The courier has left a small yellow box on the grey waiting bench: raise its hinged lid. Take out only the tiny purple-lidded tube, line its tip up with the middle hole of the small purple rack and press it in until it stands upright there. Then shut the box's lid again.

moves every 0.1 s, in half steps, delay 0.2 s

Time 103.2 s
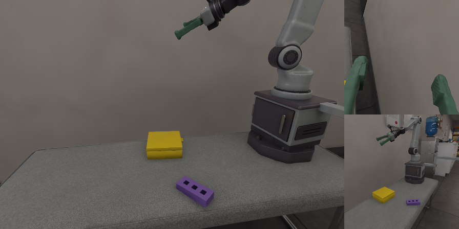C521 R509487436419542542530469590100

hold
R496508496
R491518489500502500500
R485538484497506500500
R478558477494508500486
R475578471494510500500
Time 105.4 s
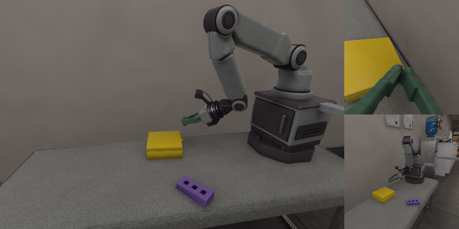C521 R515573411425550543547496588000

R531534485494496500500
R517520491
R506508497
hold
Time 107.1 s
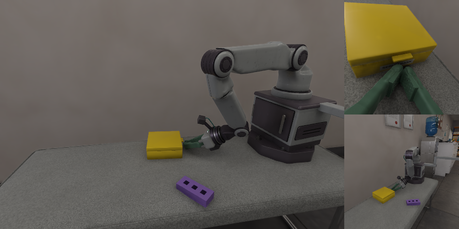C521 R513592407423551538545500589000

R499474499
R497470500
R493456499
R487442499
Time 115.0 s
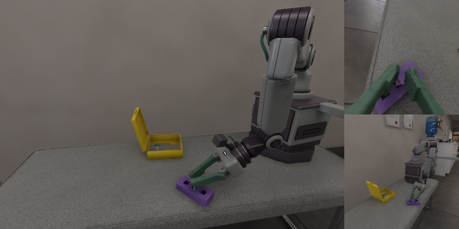C521 R515585349418557497496500600010

R500508500
hold
hold
R500504500500500497518
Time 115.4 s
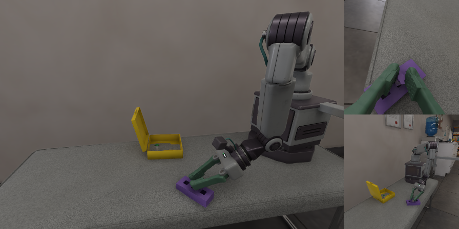C521 R515587349418557497496500600010

hold
R500502500500500500500
hold
hold
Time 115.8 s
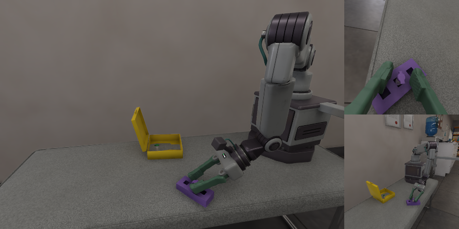C521 R515587349418558497496500600028

hold
R500484500
R496466502
R486444506500500497500
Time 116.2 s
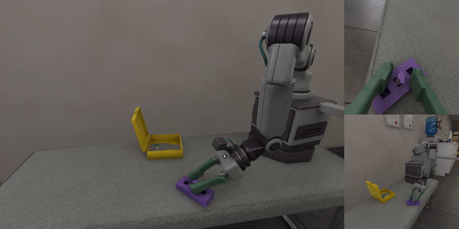C521 R515586349418557497496500600028

R474426514500500494500
R456420527500502494500
R442422539501504493492
R432430549501506493500
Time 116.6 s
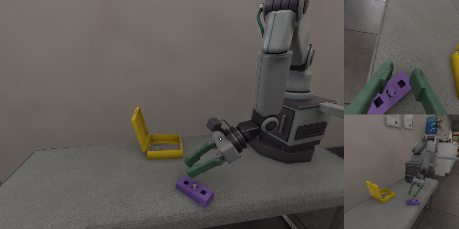C521 R509571352420560497496500600028

R428440556500506492487
R426448562500508492500
R425454566501510493496
R425462569500512494500
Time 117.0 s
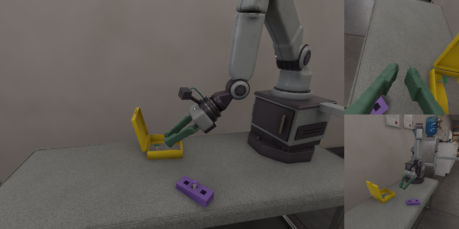C521 R494558363424566501501500600013

R425468575500512494492
R425474578500512494500
R426482579500512494500
R426490579500512494500
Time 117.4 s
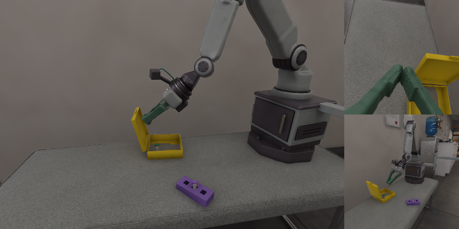C521 R477551379428569507510500600000

R428498580500512494500
R435510576500510497500
R444520566501508499500
R462524547501506499500
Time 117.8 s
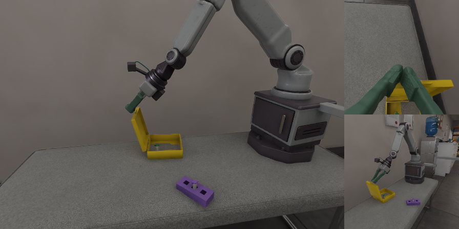C521 R462550396432572512518500598000

R478524526500504500500
R490514510
R497504503
hold
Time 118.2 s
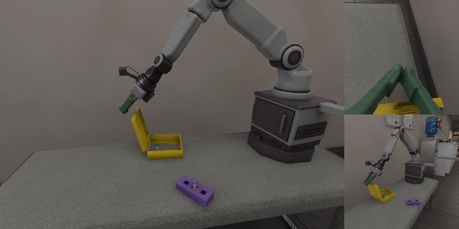C521 R456555403433573514521500598000

hold
hold
R511508500
R526512502
R543502504502500504500
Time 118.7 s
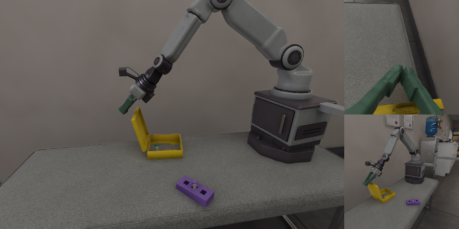C521 R456555403433573515521500598000

R561490505503500508500
R574488503503500511500
R581496504502502510500
R582510505502502510500
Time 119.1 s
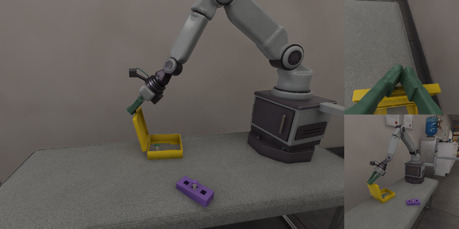C521 R467555404429569516521499598000

R582522505502500510500
R577530506502500510500
R571540506503500511500
R567550505502500510500
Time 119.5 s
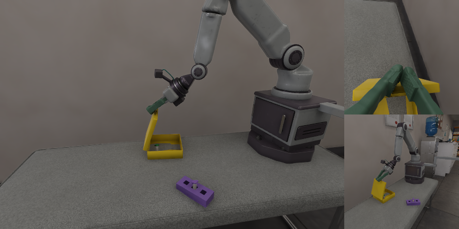C521 R485557405424563516521500598000

R561556502502500507500
R551562504
R543564504
R531554502
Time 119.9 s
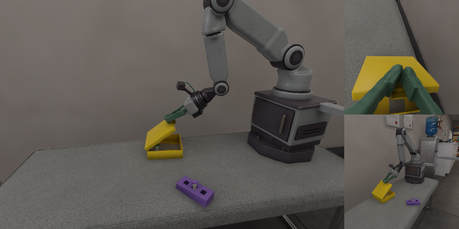C521 R499568406420558517521500598000

R518540501
R510530501
R507524501
R503522500
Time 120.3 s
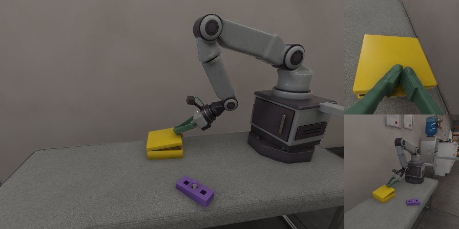C521 R505578407420557517521500598000

R501522501
R500528500
R500534500
R500534500
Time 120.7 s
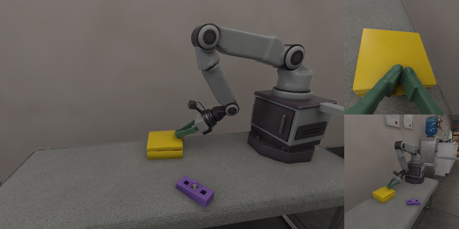C521 R505581407419556517521500598000

hold
hold
R500514500
R500498500
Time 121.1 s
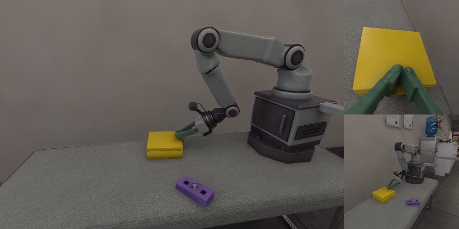C521 R505582407419555518521500598000

R500476500
R493450502500500500534
R475438507
R455436510500500500540
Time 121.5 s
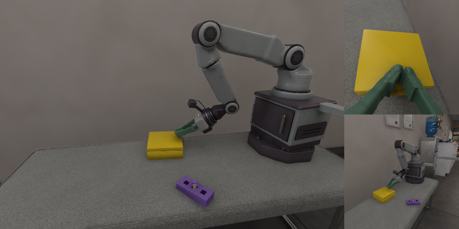C521 R505577407420557517521500598002

R445448512500500500540
R447464513500500500540
R468480508500500500524
hold
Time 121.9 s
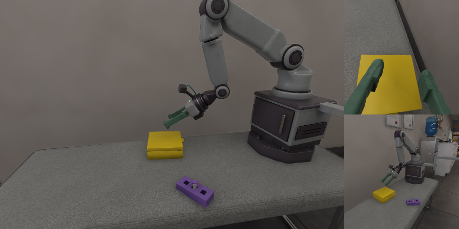C521 R494566409420558517521500598070

hold
hold
hold
hold
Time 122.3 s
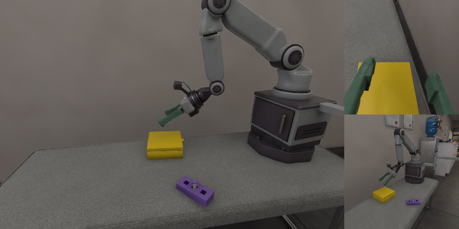C521 R493565410420558517521500598081

hold
hold
hold
hold
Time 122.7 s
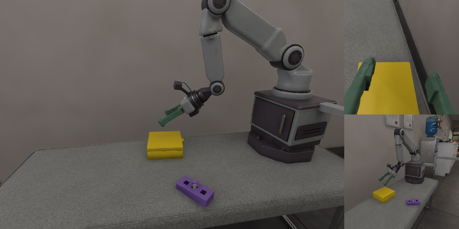C521 R493565410420558517521500598081

hold
hold
hold
hold
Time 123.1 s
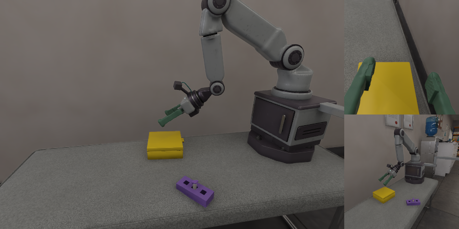C521 R493565410420558517521500598081

hold
hold
hold
hold
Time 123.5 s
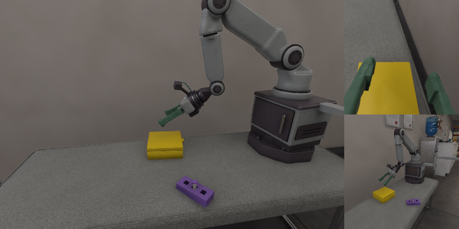C521 R493565410420558517521500598081

done
